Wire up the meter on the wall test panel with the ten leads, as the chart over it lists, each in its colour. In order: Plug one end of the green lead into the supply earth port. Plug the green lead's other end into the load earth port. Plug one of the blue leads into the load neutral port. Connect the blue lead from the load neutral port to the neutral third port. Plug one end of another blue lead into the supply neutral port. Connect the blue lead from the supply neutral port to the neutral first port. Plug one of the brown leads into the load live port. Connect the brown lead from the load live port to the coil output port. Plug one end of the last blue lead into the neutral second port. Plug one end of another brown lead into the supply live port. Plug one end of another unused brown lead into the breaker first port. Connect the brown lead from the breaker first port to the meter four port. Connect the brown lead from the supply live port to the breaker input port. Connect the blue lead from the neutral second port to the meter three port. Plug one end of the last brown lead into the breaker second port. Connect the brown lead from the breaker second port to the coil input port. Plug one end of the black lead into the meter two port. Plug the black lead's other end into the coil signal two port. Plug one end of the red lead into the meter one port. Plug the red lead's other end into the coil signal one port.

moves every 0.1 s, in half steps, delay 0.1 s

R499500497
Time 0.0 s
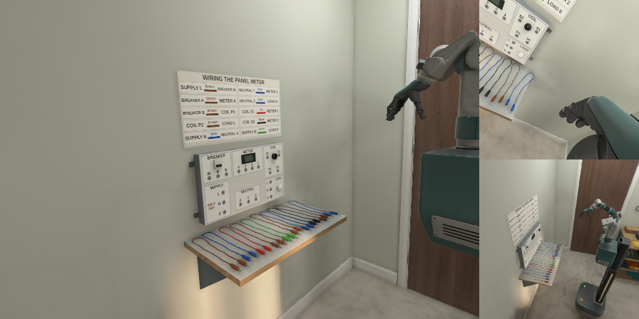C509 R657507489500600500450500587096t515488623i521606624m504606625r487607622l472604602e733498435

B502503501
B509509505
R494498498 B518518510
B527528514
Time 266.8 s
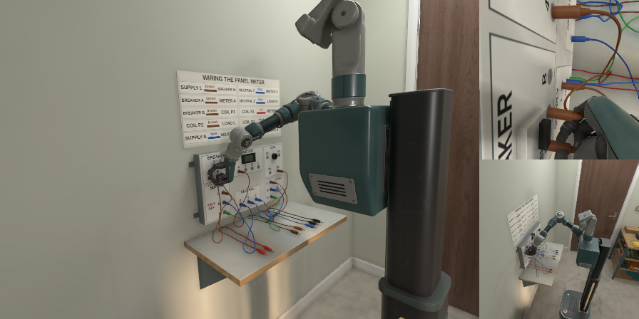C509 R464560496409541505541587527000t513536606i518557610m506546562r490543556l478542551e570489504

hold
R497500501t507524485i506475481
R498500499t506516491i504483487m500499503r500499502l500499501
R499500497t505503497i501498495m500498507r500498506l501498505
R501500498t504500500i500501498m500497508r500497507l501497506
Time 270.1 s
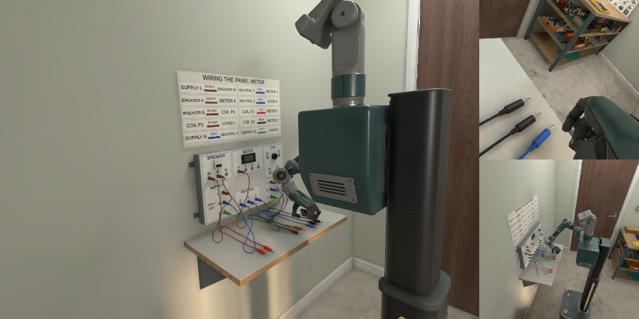C509 R563611502502600505591501459027t516518606i516576608m506544574r490540566l479539560e605518511

R499498497500500500500
hold
R501500498
R508508498500496500500
R517516499500494500500
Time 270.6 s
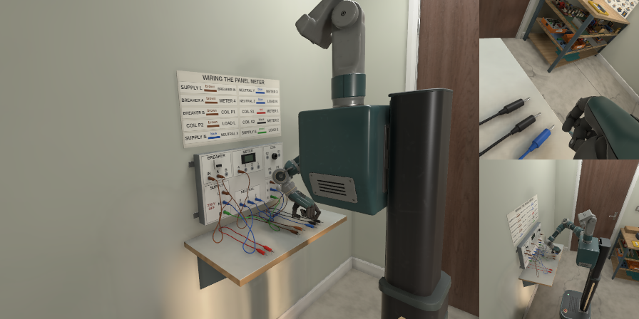C509 R564611502502600504591500459027t516518606i516576608m506544574r490540566l479539560e604518511

R522522503502492501500
R522522503502492501500
R516520501500494500500
R510518499501496498500e504518498
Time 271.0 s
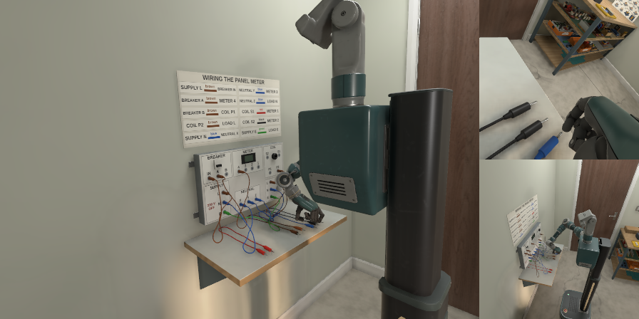C509 R568616503501600505593501464027t516518606i516576608m506544574r490540566l479539560e606520510

R506518499e504520498
R501516498e504520498
R497510498500506500500
R497506498500516500500
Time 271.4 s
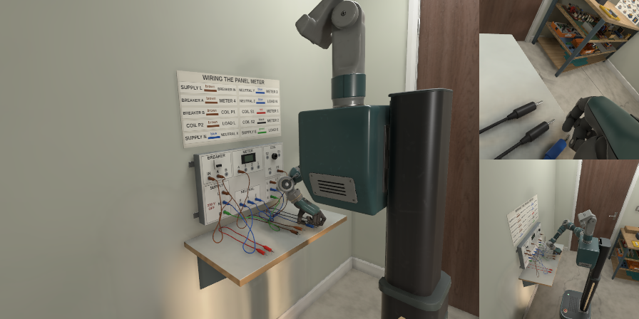C509 R569620504502600505594500466027t516518606i516576608m506544574r490540566l479539560e607523510

R493504500500522500500
R491500503500526500500
R483498508500518500500
R481498511
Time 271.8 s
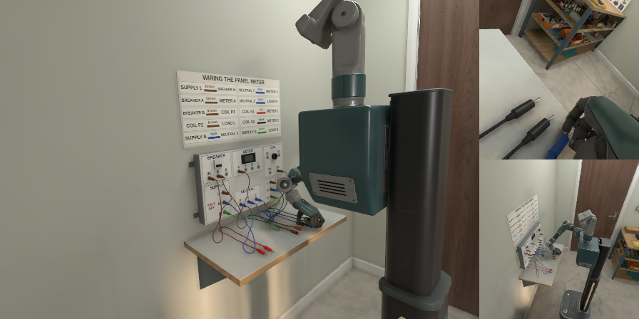C509 R568621504503600505588500452027t516518606i516576608m506544574r490540566l479539560e607525510

R477500513
R480496513501498503500t500502500i500497500
R489484505502488501500t501508500i501491500
R500472500502478501500t500507500i500498499
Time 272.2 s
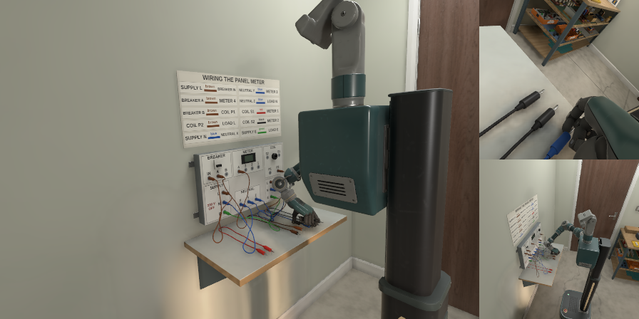C509 R563621507502600504587500450027t516518606i516575608m506544574r490540566l479539560e603526510

R503470495502484501500t500509498i501491497m500500498r500501498l500500498
R502474497504500501500t500499500i501496500m500499500r500501500l501500500
R499480497508524503500t500498501m500500501
R498486499509542504500t501500501i500499501m500500501r500500501l500500501
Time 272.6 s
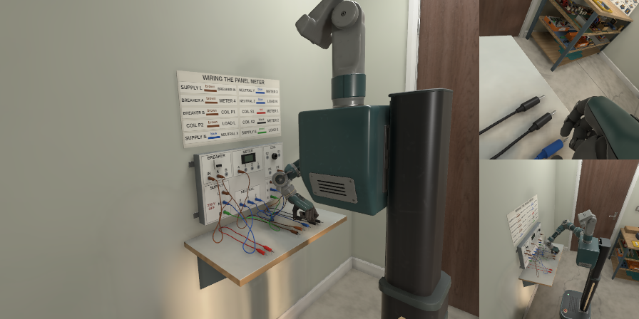C509 R563615507501600506591502458013t517527605i518566606m506543573r490541565l479539559e605522510

R501490498511552502500t501503500
R504490498512554500500t500505498i500495498m500500499e522496495
R505490496510554499500t501512495i502487494m500500497r500500497l500500498e522494495
R505492496508554498500t500502500i500498500m500501500r500499500l501500500e525494495
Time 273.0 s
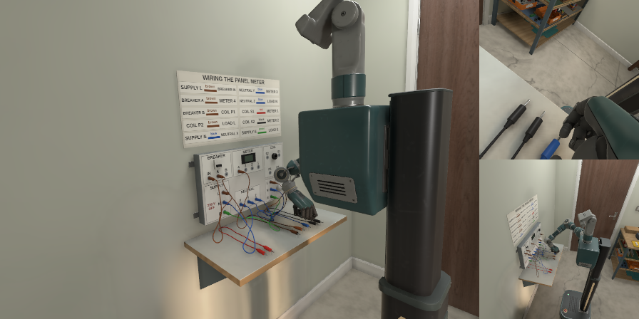C509 R564613508503599514570508429012t517527606i518565607m506543574r490541566l479539560e610522509

R505494496508552498500t500497502i499505503m500500501r500500501
R505494496507552497500l500500501
R505496496505554496500t500497501
R506498499502554494500i500501500
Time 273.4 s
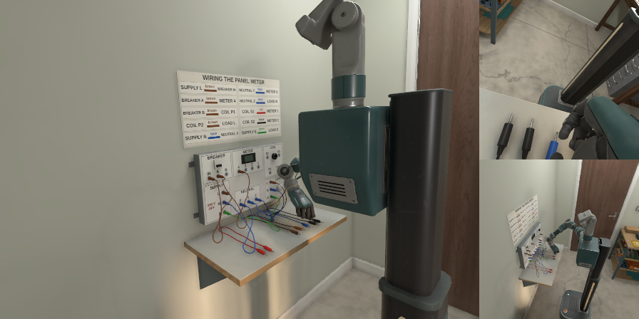C509 R565611507511598518537513408010t517529606i518564608m506544574r490540566l479539559e615521508

R503500499500552493500
R499502504498552492500
R496502509497552491500
R493502514492552490500
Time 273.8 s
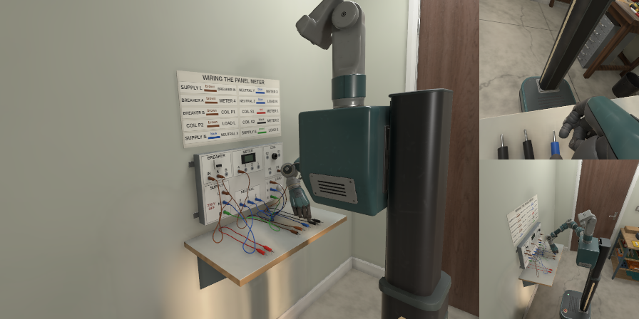C509 R566612508522597512499512401011t518528606i518565608m506543574r490540566l478539560e619522507

R489502517488552492500
R489504517486550493500
R492506512483544493500
R497504508483536496500
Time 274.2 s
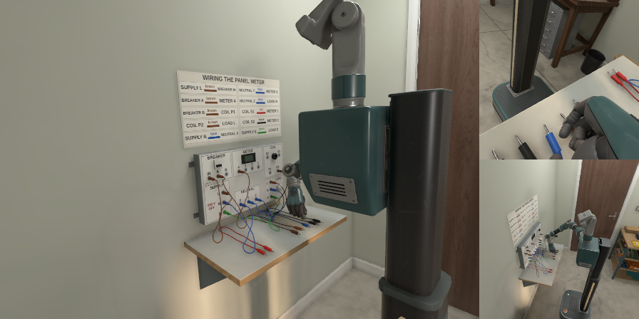C509 R565612511530595493461506408011t518528606i518565608m506543574r490540566l478539560e618524507

R501502503491520499500
hold
R499498497500500500500
hold
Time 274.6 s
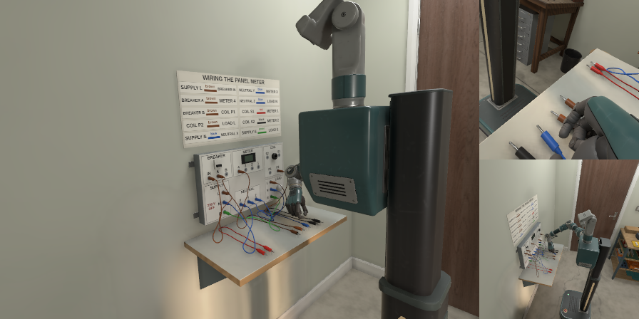C509 R564613512530594481446500416011t518528606i518565608m506543574r490540566l478539560e618526507

R498500496499500497500t500499500i500501500
R499508490496504492500e482502505
R499516483490508486500
R497522479488510482500
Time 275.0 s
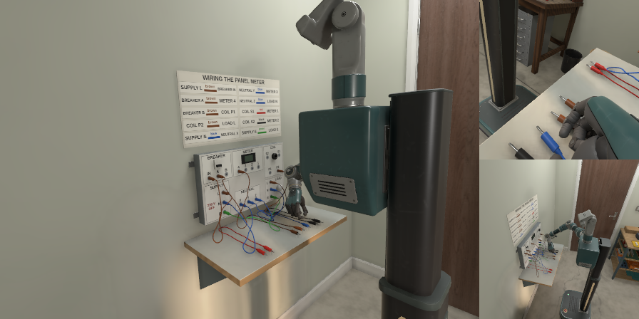C509 R564614511532592479445500417012t518527606i518566608m506543574r490540566l478539560e617526507

R500524478489510483500
R500524486492506490500
R501522491496502495500
R499520494
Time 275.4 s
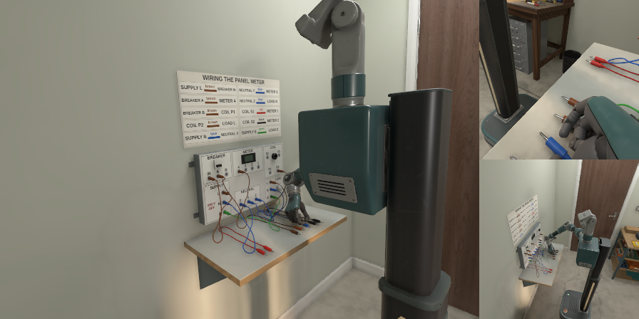C509 R564619507540586470440500420013t518527606i518566608m506543574r490540566l478539560e611530508

R499516497t500503500i500497500
Rt500505500i500495500
R502506497i500495500
Ri500495500
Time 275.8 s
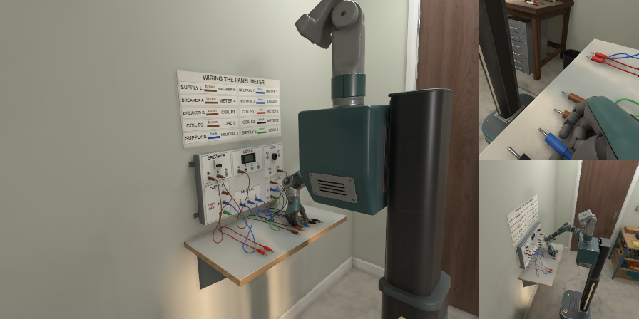C509 R564622507541586469440501420010t518529606i518564608m506543574r490540566l478539560e609532508

Rt499503500i501495500
Rt499503500i500495500
Ri500495500
Rt500503498i501496498r500500499
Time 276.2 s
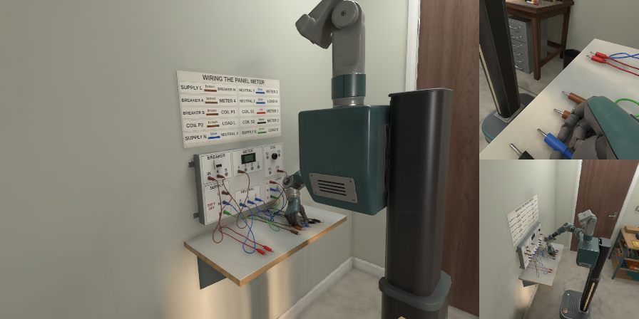C509 R564622507541586469440501420005t518531607i518559608m506543574r490540566l478539560e609532508

Rt500509496i501492496m500500497r500500497l501500498
R502504497t501515493i503487492
R502500497t502518491i504483490m500500497r500500497l501500497
Rm500500497r500500497
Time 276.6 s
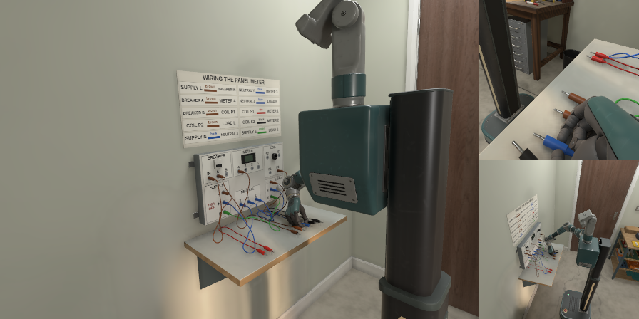C509 R564622507541586469440500420001t517534605i519557607m506543572r490540564l479539558e609532508

Rt503517491i504483489m500500497r500500497l501500497
Rt503518491m500500497r500500497
Rm500500497r500500497l500500498
Rm500500497l500500498
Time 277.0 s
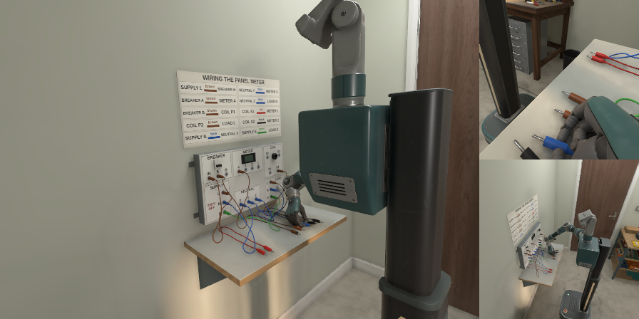C509 R564622507541586469440500420000t517535605i519556608m506543568r490540560l480539555e610532508

Rm500500497r500501497l500501498
R501500496t503520489i504481487
R501492496t503522486i505478484m500501498l500501499
R501482496t503523486r499501499l500501499
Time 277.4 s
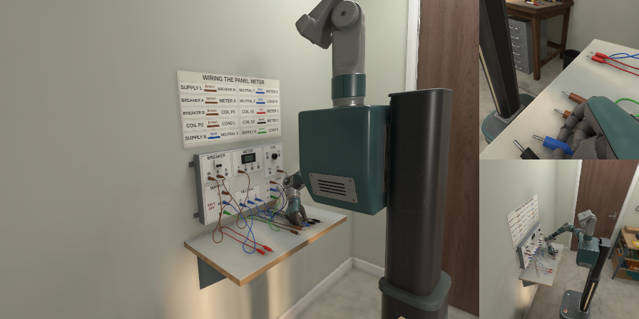C509 R564622507541586469440500420000t517535605i519556608m506543564r490541557l479540552e610532508

R501472496503498499500t503520488i504480486m500501498
R501464496506496499500t503516492i503484490m500501498r500501498l500501498
R500460493513488499500t503511494i502488493r500501498
R497456491520478499500l500501499
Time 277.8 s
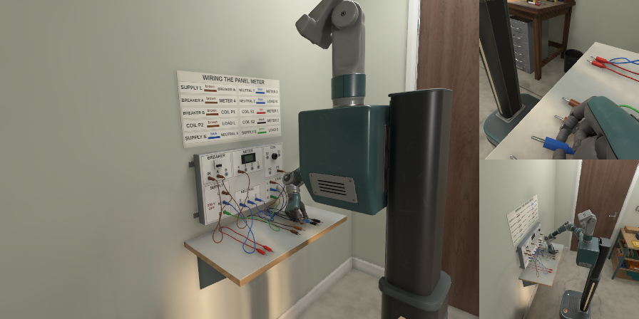C509 R565617507542586471441502419000t516535606i519556608m506545562r490542556l478541551e612529508

R492452490524468499500t503511494r499501500
R489450491526462500500t503514492i500486491m500500501
R488450490528458501500t504516491i501484490l500500501
R488448490527454503500t503513493i500487492r500501500
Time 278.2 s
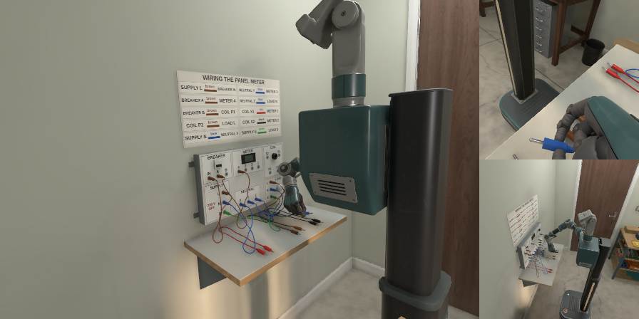C509 R563607506545589496460517410001t516535606i521556608m506545562r490543555l478542550e615521508

R483446489523452505500t503511494i501489493
R481448490520450506500e489464502
R477448492517450507500
R471448493516450508500
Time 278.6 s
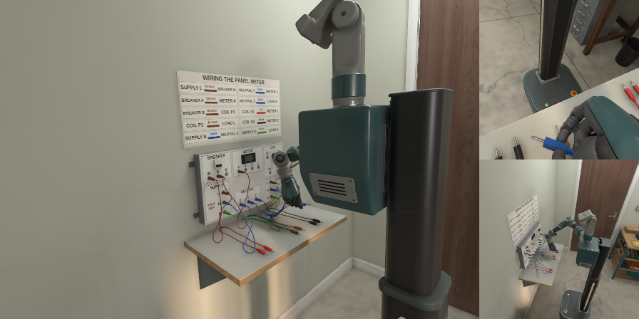C509 R560596506537589528492532406001t516535606i519556608m506545562r490543555l478542551e613513509

R468450494513448509500
R467452495510448507500
R466454497508448505500
R463456497506448506500
